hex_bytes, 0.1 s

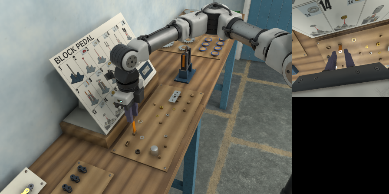R -84 555 619, 0 100 0, 44 0 90, 25. Camera 643, -4 61 79, 100 7 0

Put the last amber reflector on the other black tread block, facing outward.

7F97FF83C800800800C61
